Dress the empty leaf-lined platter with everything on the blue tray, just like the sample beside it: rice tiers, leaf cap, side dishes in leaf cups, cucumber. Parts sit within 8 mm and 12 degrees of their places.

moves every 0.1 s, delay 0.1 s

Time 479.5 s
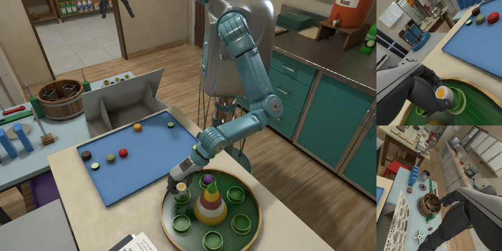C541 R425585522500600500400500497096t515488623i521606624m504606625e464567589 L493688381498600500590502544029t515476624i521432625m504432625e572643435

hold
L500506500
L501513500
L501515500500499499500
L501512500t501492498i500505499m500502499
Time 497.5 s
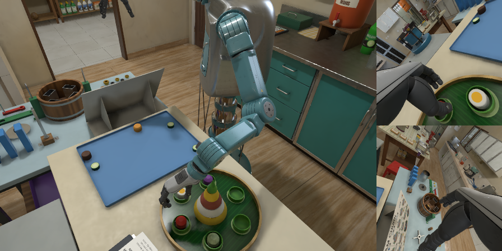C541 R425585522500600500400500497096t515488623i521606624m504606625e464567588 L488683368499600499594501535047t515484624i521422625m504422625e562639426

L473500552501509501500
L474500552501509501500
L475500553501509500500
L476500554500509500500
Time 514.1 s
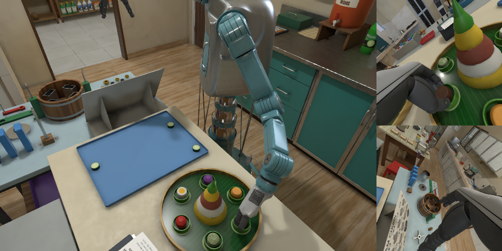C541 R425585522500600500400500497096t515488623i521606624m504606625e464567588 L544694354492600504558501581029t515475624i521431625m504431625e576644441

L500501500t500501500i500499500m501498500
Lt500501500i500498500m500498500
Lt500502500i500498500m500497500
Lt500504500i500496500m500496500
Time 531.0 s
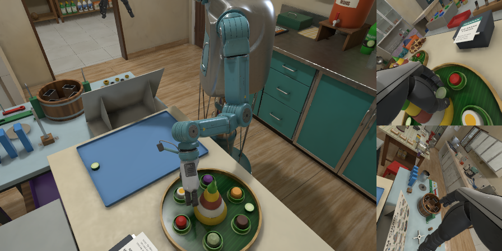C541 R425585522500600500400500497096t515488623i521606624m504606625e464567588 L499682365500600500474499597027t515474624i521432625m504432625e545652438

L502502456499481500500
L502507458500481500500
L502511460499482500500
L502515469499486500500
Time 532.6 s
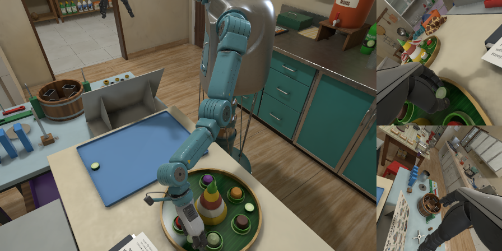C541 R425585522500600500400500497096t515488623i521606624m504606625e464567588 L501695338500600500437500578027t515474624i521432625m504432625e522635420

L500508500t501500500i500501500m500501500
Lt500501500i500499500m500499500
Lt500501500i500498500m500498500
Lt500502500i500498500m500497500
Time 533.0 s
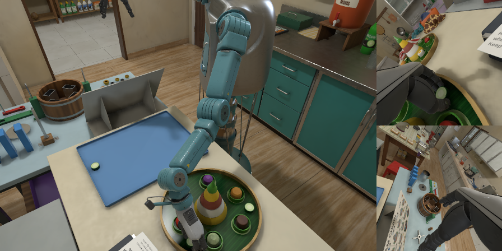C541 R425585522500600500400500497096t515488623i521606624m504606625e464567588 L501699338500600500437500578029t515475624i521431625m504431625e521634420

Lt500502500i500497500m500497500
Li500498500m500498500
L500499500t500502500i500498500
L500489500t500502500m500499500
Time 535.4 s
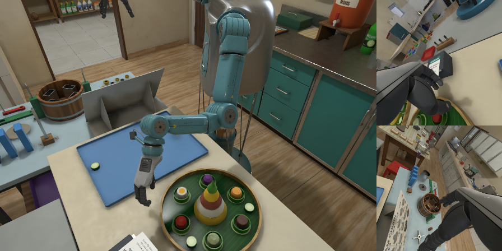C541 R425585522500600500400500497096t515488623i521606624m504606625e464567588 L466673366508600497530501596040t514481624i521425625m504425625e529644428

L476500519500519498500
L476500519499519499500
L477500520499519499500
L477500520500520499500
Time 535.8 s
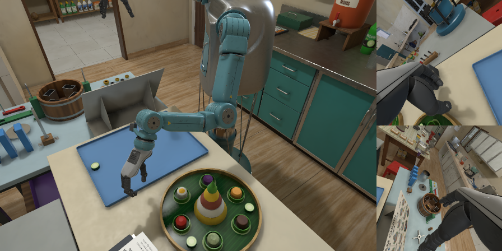C541 R425585522500600500400500497096t515488623i521606624m504606625e464567588 L456673374510599493554500584040t514481624i521425625m504425625e528644428

L476500519500520499500
L476500519499519499500
L476500520499519499500
L477500520499520499500
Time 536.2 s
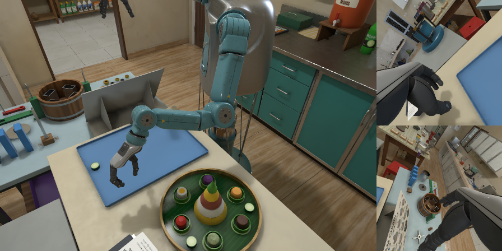C541 R425585522500600500400500497096t515488623i521606624m504606625e464567588 L446673382510599489576500565040t514481624i521425625m504425625e526643428

L477500520499520500500
L477500519499519500500
L476500519499519500500
L476501520498519499500
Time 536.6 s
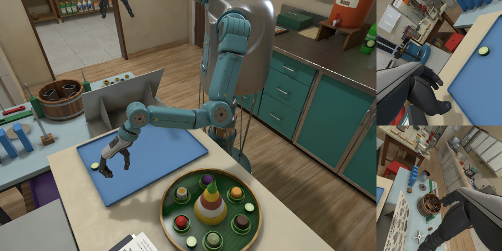C541 R425585522500600500400500497096t515488623i521606624m504606625e464567588 L436673390507599485591500542040t514481624i521425625m504425625e523642427

L477503520498520499500
L477504520499520500500
L477504520499519500500
L477505520499519500500
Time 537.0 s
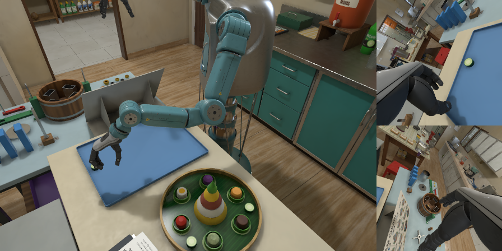C541 R425585522500600500400500497096t515488623i521606624m504606625e464567588 L427674398503598481599500514040t514481624i521425625m504425625e518640427

L477507520499519501500
L477509519498520501500
L477511519498520500500
L477513519498519500500
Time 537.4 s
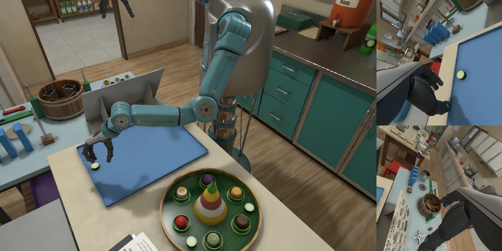C541 R425585522500600500400500497096t515488623i521606624m504606625e464567588 L417678406497598478599500486040t514481624i521425625m504425625e511637428

L477515520499519501500
L478521520499519501500
L479525518499518501500
L484527513499513501500
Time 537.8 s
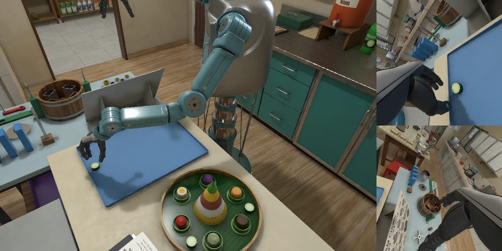C541 R425585522500600500400500497096t515488623i521606624m504606625e464567588 L407685414491597478592500460040t514481624i521425625m504425625e502634432

L491525507499508501500
L497516503499504500500
L499506501
hold
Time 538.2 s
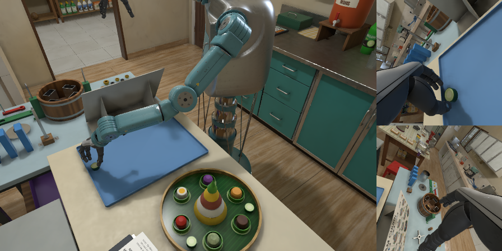C541 R425585522500600500400500497096t515488623i521606624m504606625e464567588 L403693417488597478587500451040t514481624i521425625m504425625e494632437

hold
hold
L500508500
L500515501t501498500i500502500m500502500
L499516501t501492500i500508500m500508500
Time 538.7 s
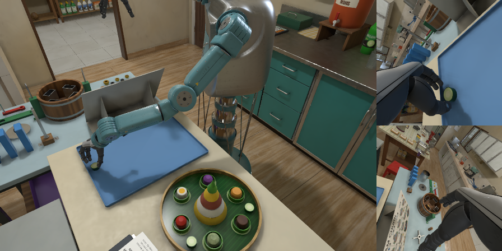C541 R425585522500600500400500497096t515488623i521606624m504606625e464567588 L403695417488597478587500451040t515481624i521425625m504425625e493631437

L499512501t500489500i500511500m500511500
L500507500t500499500i500501500m500499500
Lt501496499i500501499m500498500
Lt501491498i500503499m501499499
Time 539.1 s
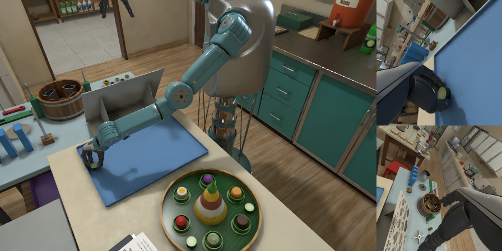C541 R425585523500600500400500497096t515488623i521606624m504606625e464567588 L403699417488597478587500451030t515476624i521431625m504430625e490630439

L500500500i500504499
L501491500t501492499i500506499m500503500
L505481499500499500500i499507499m500503500
L517476496500495500500t501492499
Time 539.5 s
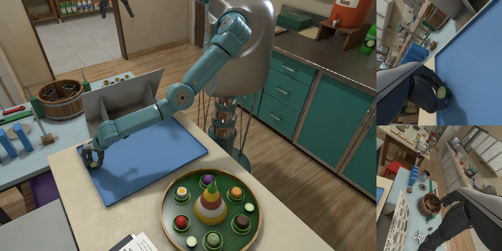C541 R425585522500600500400500497096t515488623i521606624m504606625e464567588 L403697417488597478587500451028t515473624i522431625m504431625e491630439

L529476494500492500500t501491498i499508498m500503499
L540480492500490500500t501490498m500503499
L549486490501488500500
L554492490501487500500
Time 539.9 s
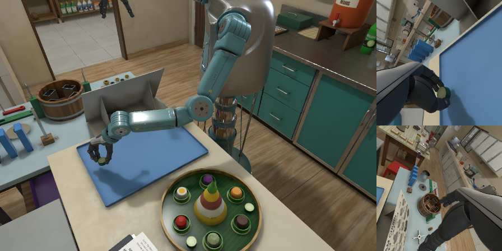C541 R425585522500600500400500497096t515488623i521606624m504606625e464567588 L417688414491597477592500462027t515474624i521432625m504432625e509638431

L556496489500486500500
L556499489500486500500
L557500488500485500500e556506500
L557500488500485500500e554505505
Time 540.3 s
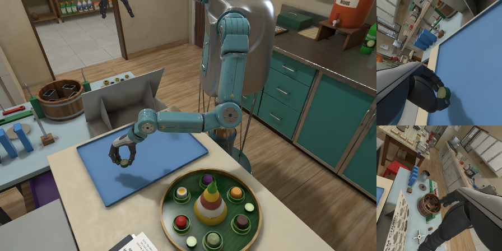C541 R425585522500600500400500497096t515488623i521606624m504606625e464567588 L440687410495597476598500481027t515474624i521432625m504432625e533642425

L557501488500486499500e552503509
L557501488500486499500
L556501488500485499500
L556501489500485500500
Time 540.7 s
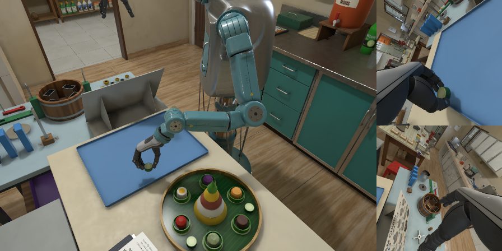C541 R425585522500600500400500497096t515488623i521606624m504606625e464567589 L464687405500597475600500502027t515474624i521432625m504432625e556644429

L556500489500486500500
L557500488500486499500
L556501488500486499500
L548504490500487499500
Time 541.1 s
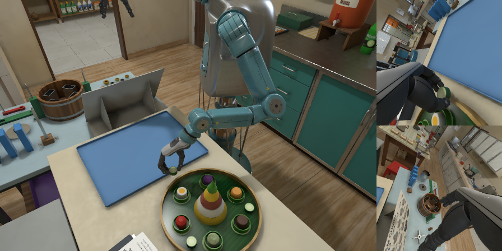C541 R425585522500600500400500497096t515488623i521606624m504606625e464567588 L488687400505597476597500522027t515474624i521432625m504432625e575642437

L535508493500491500500
L520508495500495500500
L509505498
L502501499500499499500
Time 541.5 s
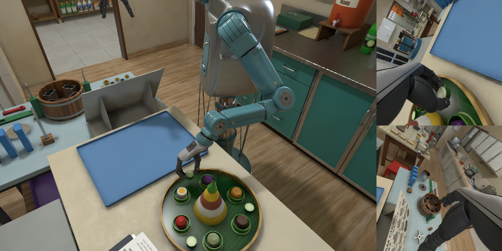C541 R425585523500600500400500497096t515488623i521606624m504606625e464567588 L501689397508597477594500533027t515474624i521432625m504432625e585640446

hold
hold
L499510500
L499520499
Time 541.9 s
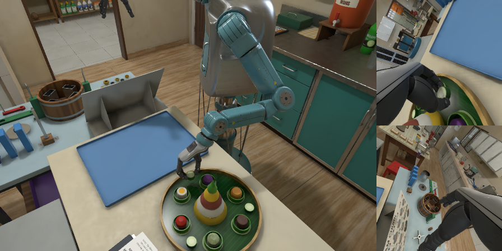C541 R425585522500600500400500497096t515488623i521606624m504606625e464567588 L501689397509597477594500534027t515474624i521432625m504432625e585640446

L500523499
L500519500t501492498i500505499
L500512500t500497500i500502500m500501500
Lt500501500i500499500m500499500
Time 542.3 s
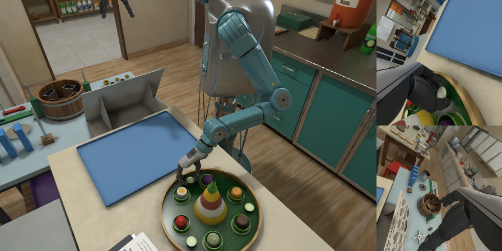C541 R425585522500600500400500497096t515488623i521606624m504606625e464567588 L501698397509597477594500534027t515474624i521432625m504432625e583642447

L500501500t500501500i500499500m500498500
Lt500502500i500498500m500498500
Lt500502500i500498500m500497500
Lt500503500i500496500
Li500496500
Li500496500
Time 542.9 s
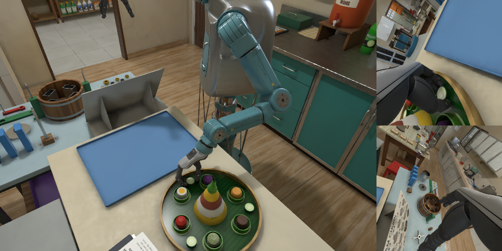C541 R425585522500600500400500497096t515488623i521606624m504606625e464567588 L501698397509597477594500534033t515477625i521429625m504428625e583642448

L500495500
L500484500
L500470498t500501500i500501500
L501457497500499500500m500499500e505491491
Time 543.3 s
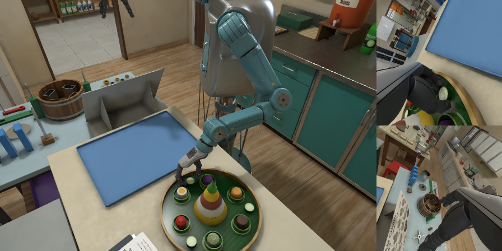C541 R425585522500600500400500497096t515488623i521606624m504606625e464567588 L501696397509597477594500534037t514479625i521426625m504428625e584642447

L502450495501498501500t501501500
L503447493501497501500
L504446489502496500500
L505447486502495501500
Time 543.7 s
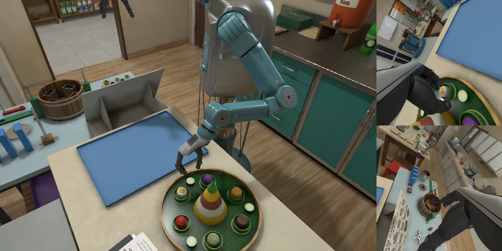C541 R425585522500600500400500497096t515488623i521606624m504606625e464567589 L502676395508597478593501536037t515479625i521427625m504427625e586637442

L507448483503493501500
L509450480504492501500
L509451476504491502500
L511454471504489503500
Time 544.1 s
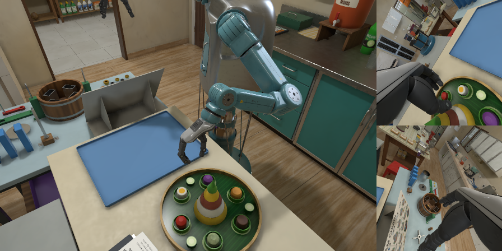C541 R425585523500600500400500497096t515488623i521606624m504606625e464567589 L505654389508598483590500544038t515480625i521427625m504427625e585631433

L513458467505487503500
L515463463506485503500
L517470460506484504500
L517478458505484505500
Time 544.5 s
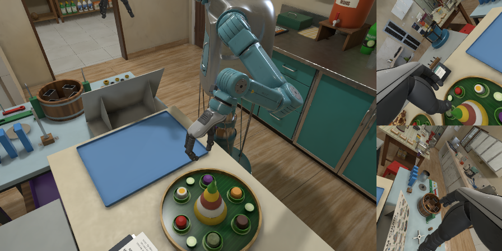C541 R425585523500600500400500497096t515488623i521606624m504606625e464567589 L510637376506599492580500560038t515480625i521427625m504427625e581625424

L515489464504486504500
L512498473503489503500
L507503484502493502500
L503503493
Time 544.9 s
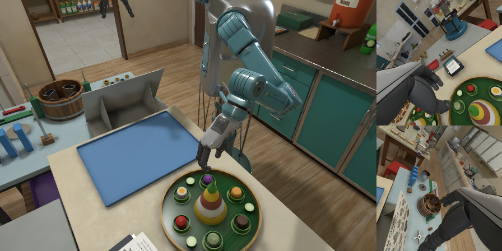C541 R425585522500600500400500497096t515488623i521606624m504606625e464567589 L516631362501600500567500574038t515480625i521427625m504427625e577621419

hold
hold
hold
hold
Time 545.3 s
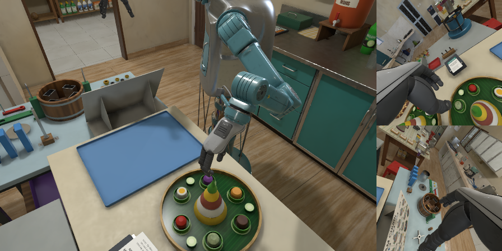C541 R425585523500600500400500497096t515488623i521606624m504606625e464567589 L517632360500600500565500576038t515480625i521427625m504427625e577622419

hold
hold
hold
hold
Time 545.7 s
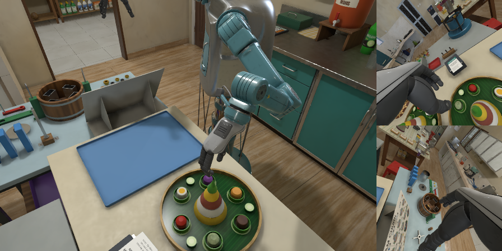C541 R425585522500600500400500497096t515488623i521606624m504606625e464567589 L517632360500600500565500576038t515480625i521427625m504427625e577622419

hold
hold
hold
hold
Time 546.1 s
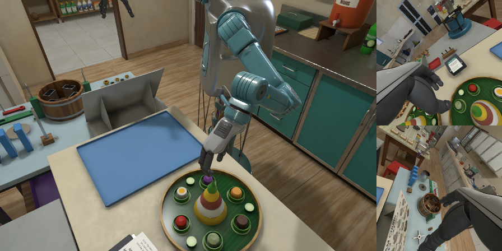C541 R425585522500600500400500497096t515488623i521606624m504606625e464567589 L517632360500600500565500576038t515480625i521427625m504427625e577622419

done
